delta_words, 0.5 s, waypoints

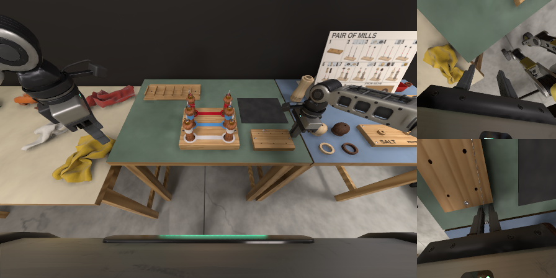R 366 473 363, 4 100 0, 0 0 100, 11. L -290 294 228, 0 100 0, 64 0 -77, 50. Base. Head 0 55. Camera 489, 0 82 57, 100 0 0

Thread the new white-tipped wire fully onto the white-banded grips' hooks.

R up 7 tipaway 0 close 11 L right 0 tipaway 0
